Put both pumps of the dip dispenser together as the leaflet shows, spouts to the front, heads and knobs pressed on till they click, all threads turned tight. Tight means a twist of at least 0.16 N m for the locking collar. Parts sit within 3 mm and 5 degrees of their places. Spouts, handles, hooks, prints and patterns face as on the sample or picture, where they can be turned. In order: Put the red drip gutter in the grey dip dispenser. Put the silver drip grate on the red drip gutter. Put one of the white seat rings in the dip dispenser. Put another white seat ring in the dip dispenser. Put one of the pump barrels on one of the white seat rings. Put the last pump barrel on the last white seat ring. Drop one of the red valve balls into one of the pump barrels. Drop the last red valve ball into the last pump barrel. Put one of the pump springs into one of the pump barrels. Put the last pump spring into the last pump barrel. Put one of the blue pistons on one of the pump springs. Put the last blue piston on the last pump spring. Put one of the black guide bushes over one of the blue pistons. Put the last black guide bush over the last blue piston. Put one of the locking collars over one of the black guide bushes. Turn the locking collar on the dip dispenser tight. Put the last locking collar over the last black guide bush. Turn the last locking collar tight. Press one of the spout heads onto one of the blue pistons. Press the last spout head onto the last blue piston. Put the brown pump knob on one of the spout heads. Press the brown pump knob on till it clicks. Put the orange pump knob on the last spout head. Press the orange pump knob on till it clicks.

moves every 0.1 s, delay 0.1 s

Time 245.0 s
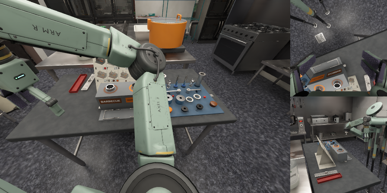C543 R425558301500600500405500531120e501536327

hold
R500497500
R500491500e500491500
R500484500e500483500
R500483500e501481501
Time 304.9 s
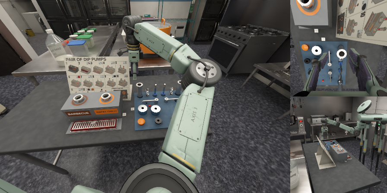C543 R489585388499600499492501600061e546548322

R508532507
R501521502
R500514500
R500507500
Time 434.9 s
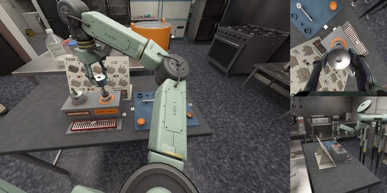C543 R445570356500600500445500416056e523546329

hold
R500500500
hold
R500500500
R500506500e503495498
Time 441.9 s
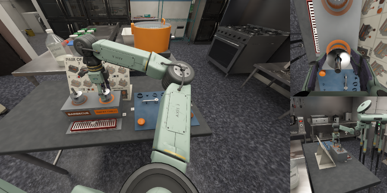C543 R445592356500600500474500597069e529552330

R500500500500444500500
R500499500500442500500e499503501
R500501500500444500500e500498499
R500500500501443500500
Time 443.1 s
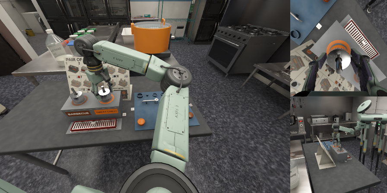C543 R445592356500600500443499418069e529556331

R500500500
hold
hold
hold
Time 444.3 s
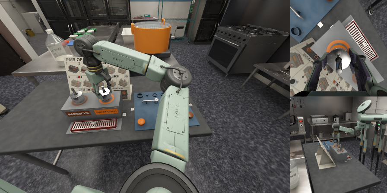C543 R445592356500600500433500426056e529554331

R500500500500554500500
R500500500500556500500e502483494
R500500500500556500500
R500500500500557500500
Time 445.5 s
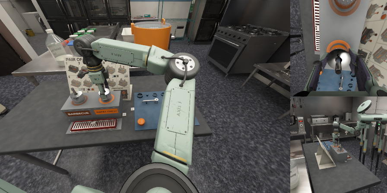C543 R445592356500600500513500599056e530543326

R500500500500557500500
R500500500500557500500e501502501
R500500500500557500500e500502501
R500500500500557500500e500503501
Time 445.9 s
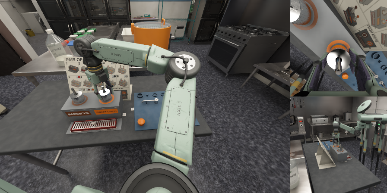C543 R445592356500600500582500557056e530543326

R500500500500556500500e500501500
R500500500500557500500e500498499
R500500500500557500500e499501501
R500500500500557500500
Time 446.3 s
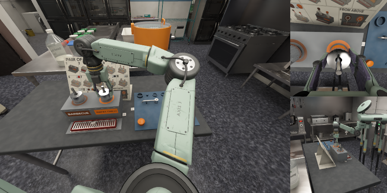C543 R445592356500600500598500478056e530543327

R500500500500556500500e500502501
R500500500500555500500e500502501
R500500500500554500500
R500500500500549500500
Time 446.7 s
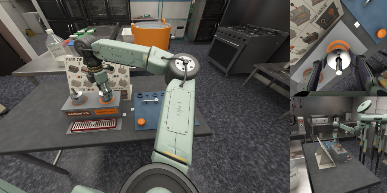C543 R445593356500600500560500420056e530542326

R500500500500536500500e500498499
R500500500500523500513e500509504
R500500500500511500500
R500500500500503500500
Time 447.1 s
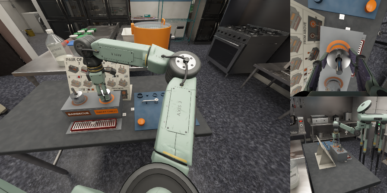C543 R445593356500600500517500401060e530542326

hold
R500500500500499500500
R500500500500491500500
R500500500500481500500
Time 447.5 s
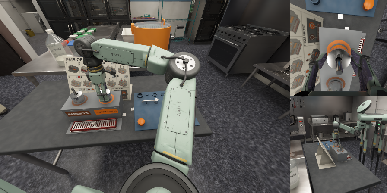C543 R445592356500600500521500402069e530542326

R500500500500466500500
R500500500500454500500
R500500500500447500500e499517507
R500500500500443500500
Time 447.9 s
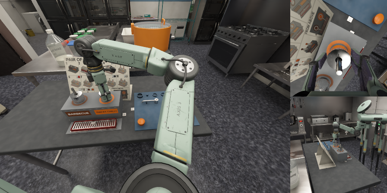C543 R445592356500600500574500432069e530548328

R500500500500443500500
R500500500500443500500
R500500500500444500500e500500500
R500501500501443500500
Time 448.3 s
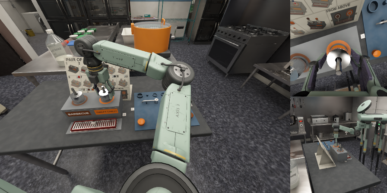C543 R445593356500600499600500508069e530552330

R500500500501443500500
R500500500500442500500e500498499
R500500500500443500500
R500499500500444500500e500497499
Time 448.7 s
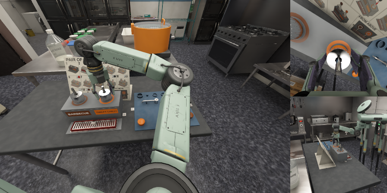C543 R445592356500600500569500572069e530552330

R500500500500443500500e500497499
R500500500500442500500
R500500499500443500500e501501500
R500501500500443500500e500499500
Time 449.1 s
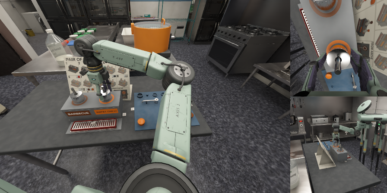C543 R445592356500600499494500600069e530552330

R500500500501443500500
R500500500500443500500e500500500
R500500500500443500500e500496499
R500500500500444500500
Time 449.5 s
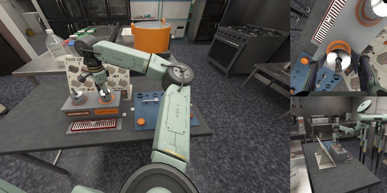C543 R445593356500600500416500554069e530551330

R500500500500444500500e500498499
R500500501501442500500
R500499500501442500500e499503501
R500500500500443500500e500496499
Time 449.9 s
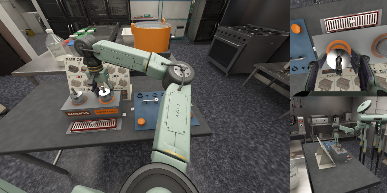C543 R445592356500600500403500475069e530552330

R500501500500446499500
R500500500500451500500
R500500500500464500500
R500500501500477500479
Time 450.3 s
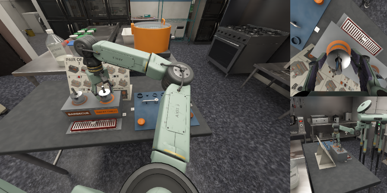C543 R445592356500600500437500422069e529553331

R500500500500489500500
hold
R500500500
hold
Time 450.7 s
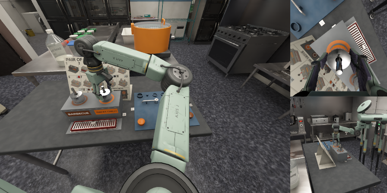C543 R445592356500600500449500414057e529554331

R500500500
hold
hold
hold
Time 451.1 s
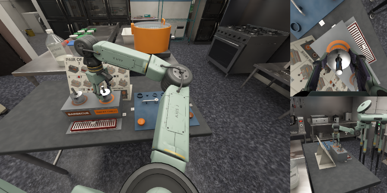C543 R445592356500600500449500414056e529554331

hold
R500500500500508500500
R500500500500519500500
R500500500500534500500
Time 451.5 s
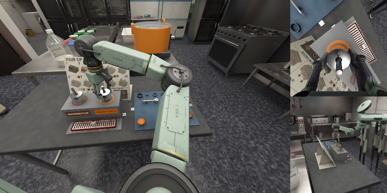C543 R445592356500600500442500418056e529553330

R500500500500547500500
R500500500500555500500e502483494
R500500500500557500500
R500500500500556500500
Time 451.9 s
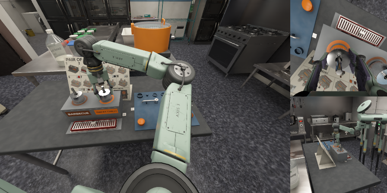C543 R445593356500600500404500473056e530547328

R500500500500558500500
R500500500500557500500
R500500500500557500500e500497499
R500500500500557500500
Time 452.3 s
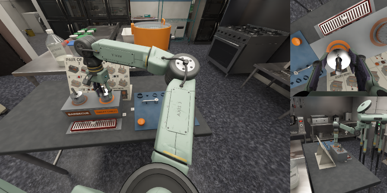C543 R445593356500600500415500553056e530543326

R500500500500557500500e500503501
R500500500500556500500
R500500500500556500500e500502501
R500500500500558500500e500502501
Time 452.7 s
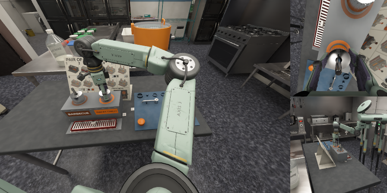C543 R445593356500600500482500598056e530542326

R500500500500557500500e500500500
R500500500500556500500e500501500
R500500500500556500500
R500500500500558500500e501501500
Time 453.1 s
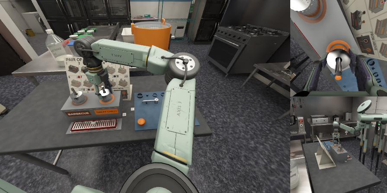C543 R445593356500600500559500581056e530542326

R500500500500558500500e500502501
R500500500500556500500e501503501
R500500500500556500500e501501500
R500500500500557500500e501498499
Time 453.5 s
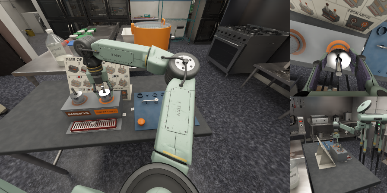C543 R445593356500600500599500511056e530543327

R500500500500558500500e501501500
R500500500500557500500
R500500500500556500500e501503501
R500500500500554500500e501503501
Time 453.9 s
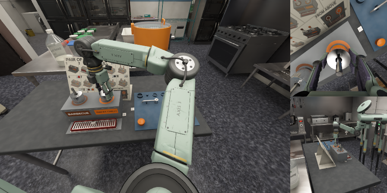C543 R445593356500600500574500433056e530543326

R500500500500548500500
R500500500500537500500
R500500500500524500513
R500500500500511500500
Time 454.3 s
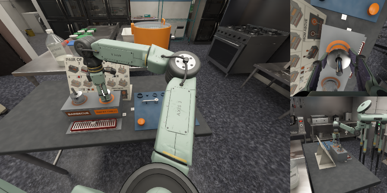C543 R445593356500600500519499402056e530540325

hold
hold
hold
hold
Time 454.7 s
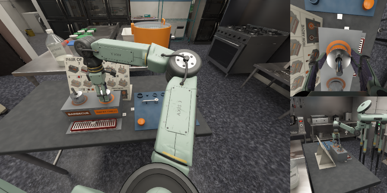C543 R445593356500600500516500401069e530540325

R500500500500499500500
R500500500500492500500
R500500500500482500500
R500500500500466500500
R500500500500454500500
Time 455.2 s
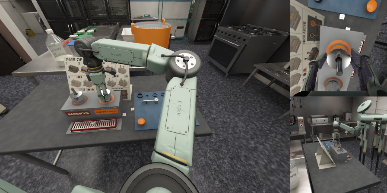C543 R445593356500600500533500406069e530542326

R500501500500446500500e500519508
R500500500501445500500
R500500500500444500500
R500500500500445500500
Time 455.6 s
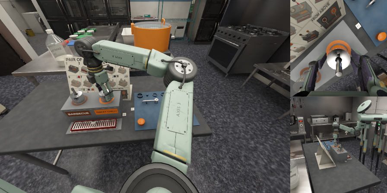C543 R445593356500600500590500456069e530549329

R500501500500445500500
R500500500500444500500e500506502
R500500500500443500500e500500500
R500500500500445500500
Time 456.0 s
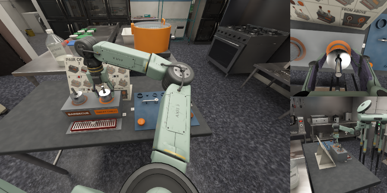C543 R445593356500600500590500544069e530552330

R500500500500444500500e500500500
R500500500500445500500e500497499
R500500500501446500500
R500500500500452500500
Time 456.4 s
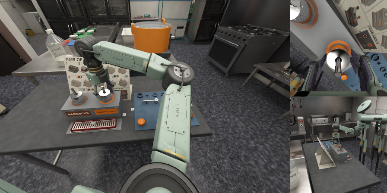C543 R445593356500600500540500592069e530552330

R500500500500464500500e500500500
R500500500500477500479e501490497
R500500500500490500500
R500500500
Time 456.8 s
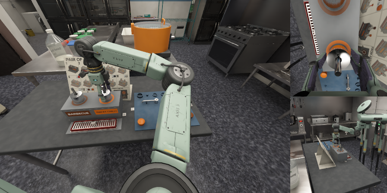C543 R445593356500600500495500600069e530551330

R500500500500500500500
hold
hold
hold
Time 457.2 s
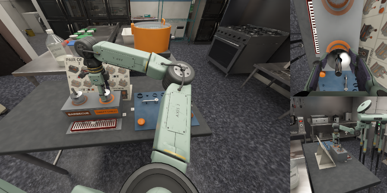C543 R445593356500600500494500600057e530551330

hold
R500500501500502500500
R500500501500509500500
R500500501500518500490
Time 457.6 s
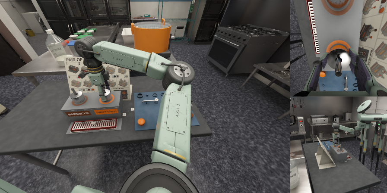C543 R445593356500600500496500600056e530551330

R500500501500533500500
R500500501500546500500
R500500501500554500500
R500500501500556500500
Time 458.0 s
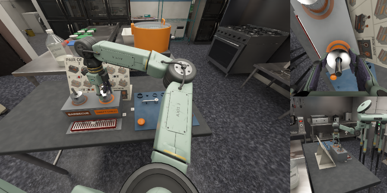C543 R445593356500600500546500589056e530546328

R500500500500558500500e500491496
R501500500500557500500e500497498
R501500500500556500500
R500500500500557500500e500500500
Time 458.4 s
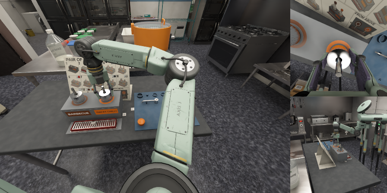C543 R445593356500600500596500527056e530542326

R500500500500555500500
R500500500500556500500e500502501
R501500500500556500500e501502501
R500500500500556500500e502499499
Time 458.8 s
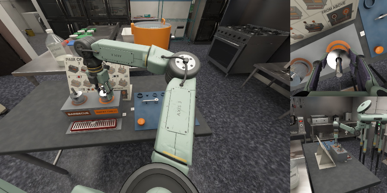C543 R445593356500600500586500448056e530543327

R500500500500554500500e500502501
R499500499500550501500
R501500500500539500500
R499500500500526500500
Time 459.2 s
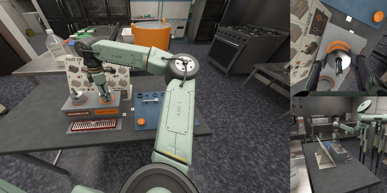C543 R446594356500600500532500405057e530542326

R499500500499515500500
hold
hold
R501500500500502500513
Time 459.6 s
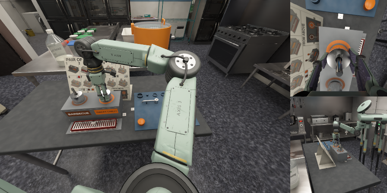C543 R445594356500600500517500402056e530541326

hold
hold
hold
hold
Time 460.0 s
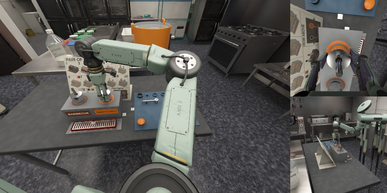C543 R445594356500600500516500401070e530541326

hold
R500498500
R500491500e499499500
R500482500e498496499
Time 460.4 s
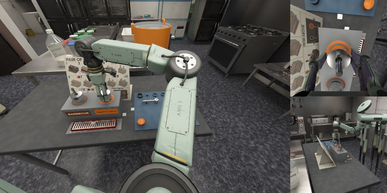C543 R446591356500600500516500401069e530541325

R503475501500496500500
R509472502500489500460
R522480505500474500460
R533490508500461500460
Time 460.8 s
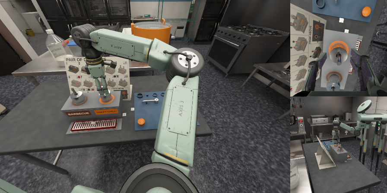C543 R452582357500600500540500409061e532539324

R541501510500453500460
R543506510500450500466e531524497
R543510510500449500500e531524495
R543512511500448499500e531514489
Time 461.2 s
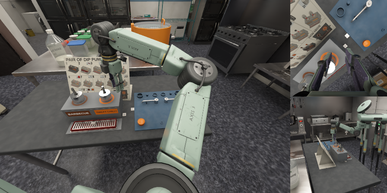C543 R470584361499600500591501458026e545547322

R543514511500449499500e530509486
R542515510500450499500e528505484
R542517510500449500500e528507483
R542518510500448500500e527506482
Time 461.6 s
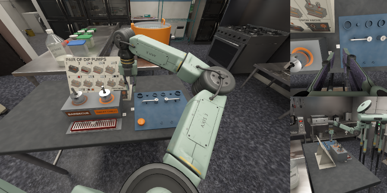C543 R488591365500600500595501530023e558551315

R542518510500450500500e524510484
R542519510500449500500e523506482
R542521510500449500500e522511483
R543523510501449499500e520517486
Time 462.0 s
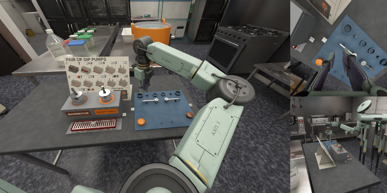C543 R503598369500600499559501581023e567554308

R541524510501451499500e518512485
R537524509500456500500e515508486
R527521506500468500500
R517519504500478500500
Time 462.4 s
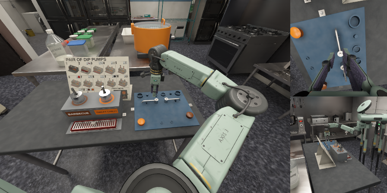C543 R519609372499600500498500600023e574560302

R507515502500489499500
R503511501
R500507500
hold
